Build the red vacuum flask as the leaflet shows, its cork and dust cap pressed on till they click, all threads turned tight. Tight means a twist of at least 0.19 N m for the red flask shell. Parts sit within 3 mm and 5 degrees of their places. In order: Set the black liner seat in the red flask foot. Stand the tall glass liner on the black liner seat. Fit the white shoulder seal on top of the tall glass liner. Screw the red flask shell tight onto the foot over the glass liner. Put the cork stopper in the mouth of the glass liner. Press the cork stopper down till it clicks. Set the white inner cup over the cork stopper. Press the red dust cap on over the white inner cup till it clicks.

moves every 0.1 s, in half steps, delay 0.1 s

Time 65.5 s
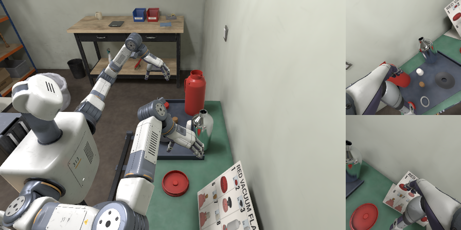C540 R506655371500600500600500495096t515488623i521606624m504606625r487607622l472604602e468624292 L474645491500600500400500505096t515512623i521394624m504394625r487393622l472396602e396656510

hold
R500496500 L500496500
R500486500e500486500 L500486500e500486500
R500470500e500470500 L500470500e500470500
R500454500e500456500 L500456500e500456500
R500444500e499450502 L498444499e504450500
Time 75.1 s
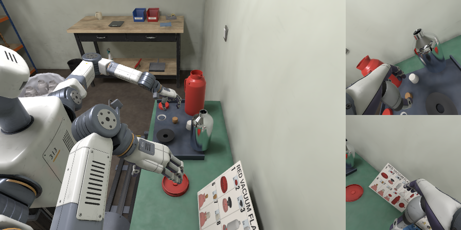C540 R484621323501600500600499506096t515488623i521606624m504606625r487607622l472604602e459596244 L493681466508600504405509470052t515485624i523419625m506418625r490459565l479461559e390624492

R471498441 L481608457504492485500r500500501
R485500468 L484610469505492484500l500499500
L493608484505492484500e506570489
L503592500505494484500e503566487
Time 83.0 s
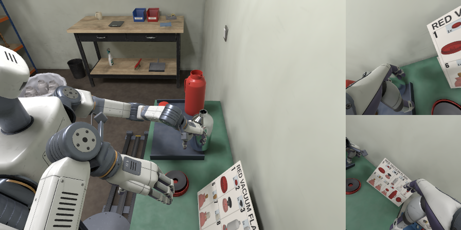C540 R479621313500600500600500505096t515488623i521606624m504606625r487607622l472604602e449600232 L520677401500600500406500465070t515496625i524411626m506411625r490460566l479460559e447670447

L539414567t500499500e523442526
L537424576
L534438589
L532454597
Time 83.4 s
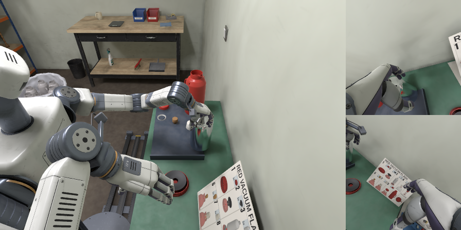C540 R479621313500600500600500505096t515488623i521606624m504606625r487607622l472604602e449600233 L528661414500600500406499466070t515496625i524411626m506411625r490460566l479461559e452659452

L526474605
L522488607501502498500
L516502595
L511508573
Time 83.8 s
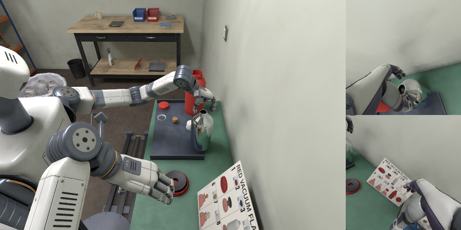C540 R479621313500600500600500506096t515488623i521606624m504606625r487607622l472604602e449600233 L533656435500600500406500467070t515496625i524411626m506411625r490460566l479461559e449653459

L504508539
L502504514
hold
hold
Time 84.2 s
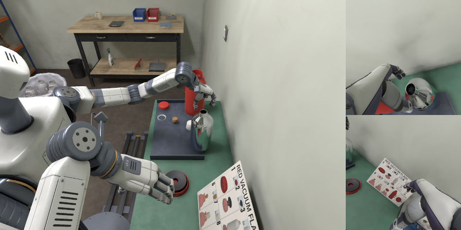C540 R479621313500600500600500505096t515488623i521606624m504606625r487607622l472604602e449600233 L534657442500600500406500467070t515496625i524411626m506411625r490460566l479461559e446653463

hold
L501502498t500497500i500503500m500505500
L501508498
L501520498t500497500m500505500
L501532498t500497500i500503500m500505500
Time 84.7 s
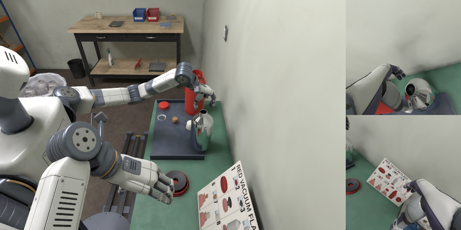C540 R479621313500600500600500506096t515488623i521606624m504606625r487607622l472604602e449600233 L534657442500600500406500467065t515494625i524413626m506415625r490460566l479461559e446653462

L500538500t500497500m500505500
L500538500t500497500i500503500m500505500
L500530500t500497500i500504500m500505500
L500524500t500496500m500505500
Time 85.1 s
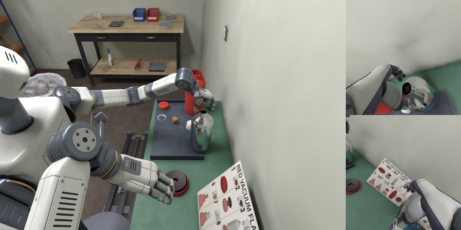C540 R479621313500600500600500506096t515488623i521606624m504606625r487607622l472604602e449600233 L534664442500600500406500467057t515490625i524416626m506421625r490460566l479461559e444656463

L500512500i500504500m500505500
L500506500t500496500i500505500m500505500
Lt500496500i500506500m500505500
Lt500496500i500506500m500505500
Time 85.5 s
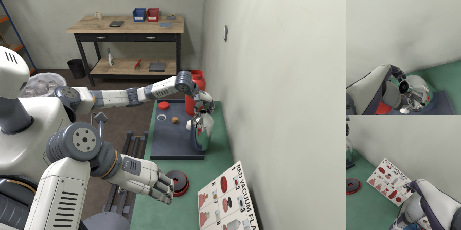C540 R479621313500600500600500506096t515488623i521606624m504606625r487607622l472604602e449600233 L534667442500600500406500467047t515486625i524421626m506427625r490460566l479461559e443658463

Lt500495500i500506500m500501500
Lt500495500i500507500m500499500
Lt500494500i500507500
Lt500499499i500502499m500502499
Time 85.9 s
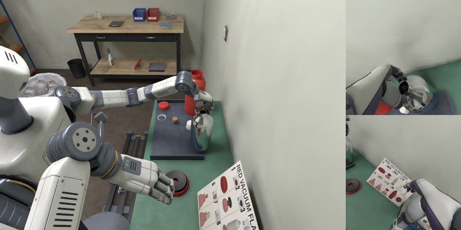C540 R479621313500600500600500506096t515488623i521606624m504606625r487607622l472604602e449600233 L534667442500600500406500467037t515481625i524429626m506429626r490460566l479461559e443658463

Lt500488498i499507498m500507498r500500499l500500499
Lt502476493i498512496m500512496r500500497l500500497
Lt503467490i498516496m499515495
L500484500i498516495r500500497l501500497
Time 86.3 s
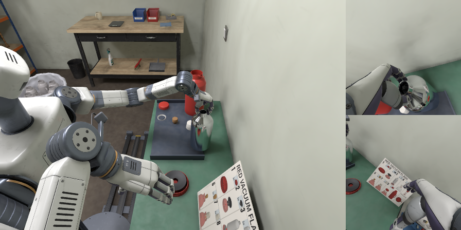C540 R479621313500600500600500506096t515488623i521606624m504606625r487607622l472604602e449600233 L534667442500600500406500467034t515480624i524431625m506430625r490460565l479461558e443658463

L500456500i498517495m499515494r500500497
L495434496l501499498
L489428488r500500497l500499498e517466501
L479438475500506500500
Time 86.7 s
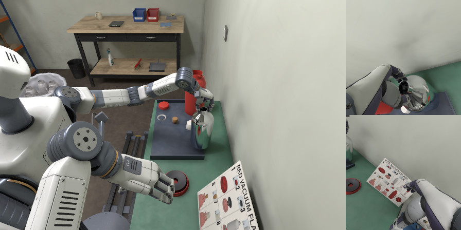C540 R479621313500600500600500505096t515488623i521606624m504606625r487607622l472604602e449600233 L534661442500600500406500467033t515479624i524431625m505431625r490460561l479460555e445655462

L470448463500518500500m500514495r500499497l500500498
L461462446500528500500
L453472431500534500500r500499498l500499498
L445482415499538502500
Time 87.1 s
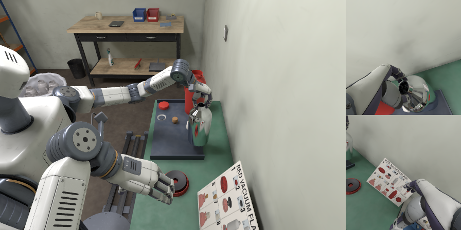C540 R479621313500600500600500506096t515488623i521606624m504606625r487607622l472604602e449600232 L529651435500600500403500476033t515479624i524431625m506431625r490459558l479460553e447652463

L443490405499538502500
L443496398500538500500r499499499l500499499
L444498397500538500500e509500492
L446498395499540502500e510490497
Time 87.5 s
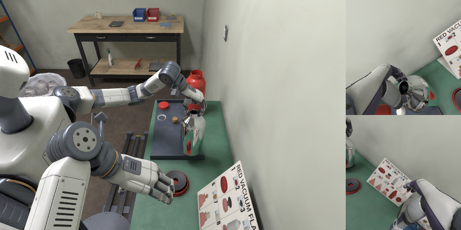C540 R479621313500600500600500505096t515488623i521606624m504606625r487607622l472604602e449600232 L518649417500600501400500502033t515479624i524431625m506431625r490459557l478458551e447654461

L444498397499540502500
L445504399499538502500
L447512406500538500500
L453518418500536500500
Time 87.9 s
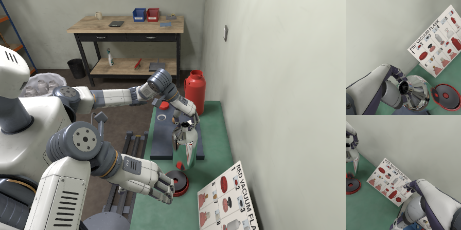C540 R479621313500600500600500506096t515488623i521606624m504606625r487607622l472604602e449600233 L507650397500600501404500528033t515479624i524431625m506431625r490458556l478458551e450654458

L460522435498530499500
L469524452497520500500
L478522470
L488514483
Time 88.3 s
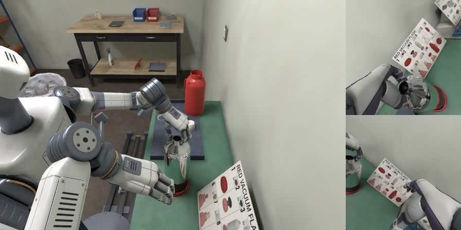C540 R479621313500600500600500506096t515488623i521606624m504606625r487607622l472604602e449600233 L499655384501600500412500547033t515479624i524431625m506431625r490458556l478458551e451658454

hold
hold
hold
L499504502
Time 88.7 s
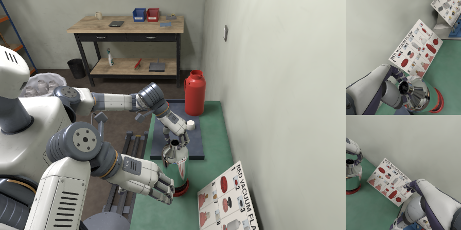C540 R479621313500600500600500506096t515488623i521606624m504606625r487607622l472604602e449600233 L498657381500600500412500548033t515479624i524431625m506431625r490458556l478458551e451659453

L498512503
L498518503
L498516503
L499512502
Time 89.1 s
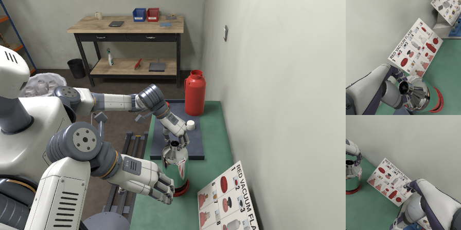C540 R479621313500600500600500506096t515488623i521606624m504606625r487607622l472604602e449600233 L498659382500600500412500547033t515479624i524431625m506431625r490458556l478458551e449661454

L499510502
L499508502
L499506502
hold
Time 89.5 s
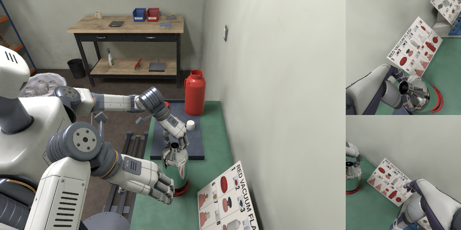C540 R479621313500600500600500505096t515488623i521606624m504606625r487607622l472604602e449600233 L497662382500600500412500547033t515479624i524431625m506431625r490458556l478458551e448662455

hold
hold
L500500500t501484497i499509498m500508498r500499500
Lt500499500i500501500m500501500r500500499
Lt500502500i500498500m500498500r500501500
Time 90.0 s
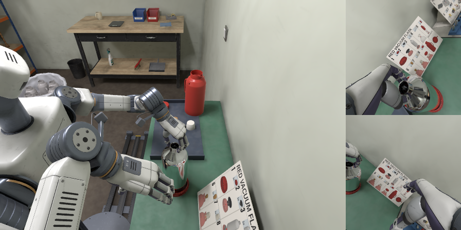C540 R479621313500600500600500505096t515488623i521606624m504606625r487607622l472604602e449600233 L497662382500600500412500547033t515479624i524431625m506431625r490458556l478458551e447662455

Lt500503500i500496500m500496500r500501500
Lt500508500i500489500m500490500r500501502l500501501
L500496500t500513500i500484500m500485500r500499504l501503503
L500470503t500510500i500489500m500489500r500501505l500501504
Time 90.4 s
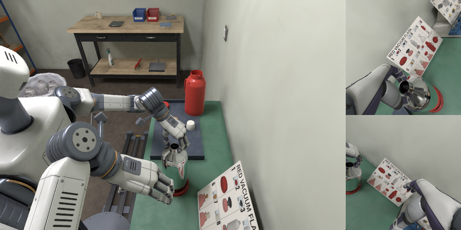C540 R479621313500600500600500506096t515488623i521606624m504606625r487607622l472604602e449600233 L497662382500600500412500547044t515484625i524425626m506425626r490459556l478458551e447662455

L500444510t500504500l501502504
L499440540500502500500r500501506l501501505
L498458573500506500500
L496484604500506500500m501500500
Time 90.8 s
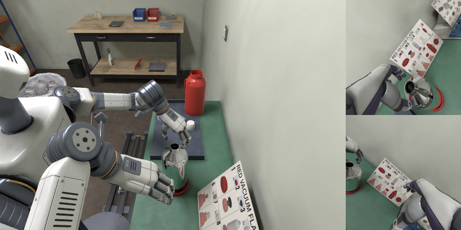C540 R479621313500600500600500505096t515488623i521606624m504606625r487607622l472604602e449600233 L497654385500600500412501548063t515493625i524414626m506414626r490460562l479461556e449658456

L493506617500506500500l500500501
L489524619502506501500l500500501
L486534614502506501500
L482542612500506500500
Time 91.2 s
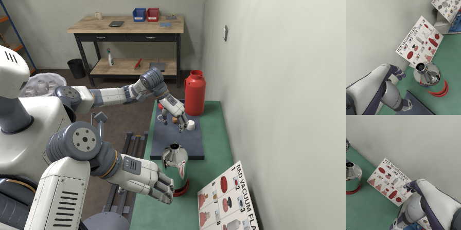C540 R479621313500600500600500506096t515488623i521606624m504606625r487607622l472604602e449600232 L496654406500600500414500551063t515492625i524414626m507414626r490460566l479461559e436657470

L481548610500506500500
L478554608500508500500
L478560605500508500500
L477564599500506500500e401484531
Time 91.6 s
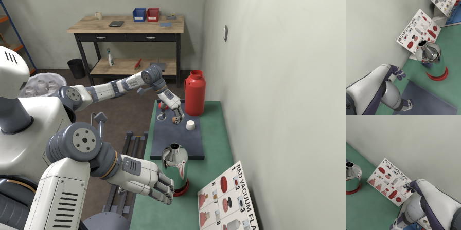C540 R479621313500600500600500506096t515488623i521606624m504606625r487607622l472604602e449600232 L492663428500600500417500555063t515492625i524414626m507414626r490460566l479461559e414655482

L477566597502506501500e411488521
L476570594502506501500e422494512
L475574595500506500500e431502503
L473576594500506500500e443516495
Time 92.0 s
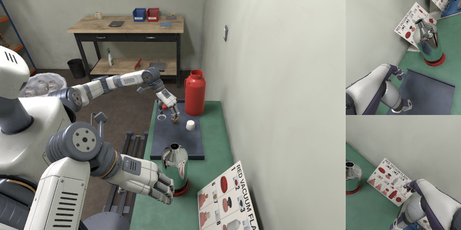C540 R479621313500600500600500506096t515488623i521606624m504606625r487607622l472604602e449600232 L488676447500600500419500559063t515492625i524414626m507414626r490460566l479461559e396653486

L473576594500506500500
L476576591502506501500
L476578591502506501500
L477578589502506501500
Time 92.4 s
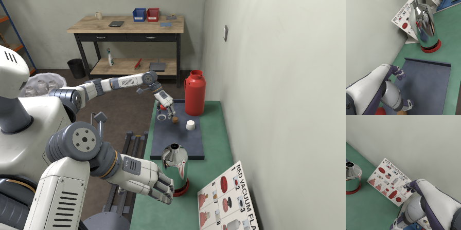C540 R479621313500600500600500506096t515488623i521606624m504606625r487607622l472604602e449600232 L483690465500600499422501562063t515492625i524414626m507414626r490460566l479461559e386657485

L476578591500506500500
L479578591500508500500
L480578592503508500500
L483576592503506500500
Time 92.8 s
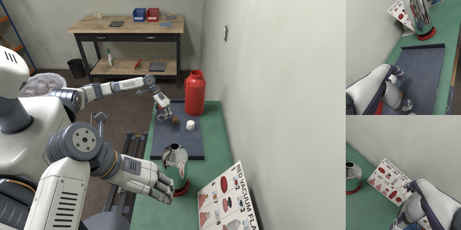C540 R479621313500600500600500506096t515488623i521606624m504606625r487607622l472604602e449600232 L478705483500600499425501566063t515492625i524414626m507414626r490460566l479461559e384661482

L484574590503506500500
L490562577500506500500
L493548556
L497528533
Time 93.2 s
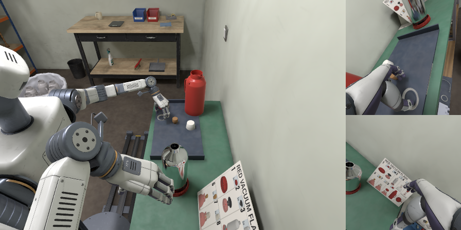C540 R479621313500600500600500505096t515488623i521606624m504606625r487607622l472604602e449600232 L475720500500600499428501569063t515492625i524414626m507414626r490460566l479461559e390664481

hold
hold
hold
hold
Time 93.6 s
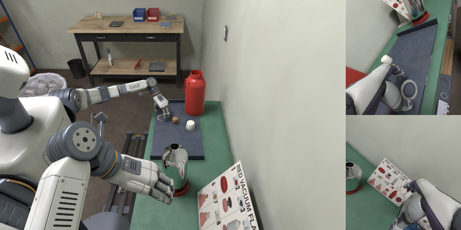C540 R479621313500600500600500506096t515488623i521606624m504606625r487607622l472604602e449600233 L475723505500600499428501569063t515492625i524414626m507414626r490460566l479461559e393665480

hold
L502500501
hold
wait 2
L501508498
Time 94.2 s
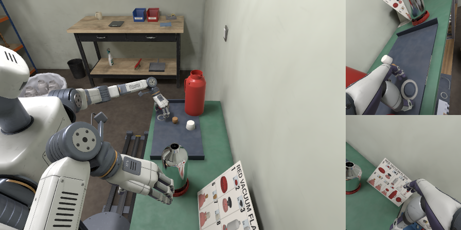C540 R479621313500600500600500506096t515488623i521606624m504606625r487607622l472604602e449600233 L475723505500600500428500569063t515492625i524414626m507414626r490460566l479461559e393665480

L504516498498500499500
L503520500
L500520500
L500516500
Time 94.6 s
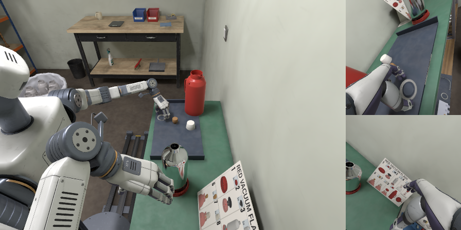C540 R479621313500600500600500506096t515488623i521606624m504606625r487607622l472604602e449600233 L476726505501600499428501569063t515492625i524414626m507414626r490460566l479461559e394666480

L500512500
L500506500
hold
hold
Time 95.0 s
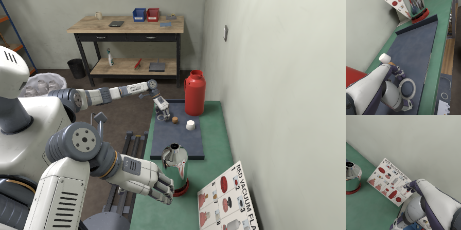C540 R479621313500600500600500506096t515488623i521606624m504606625r487607622l472604602e449600233 L476728504501600499428501569063t515493625i524414626m507414626r490460566l479461559e395667479

hold
Lt500496500i500504500m500505500
L500504500500502500500
Li500504500m500505500
L500504500500500500500i500503500
Lt500496500
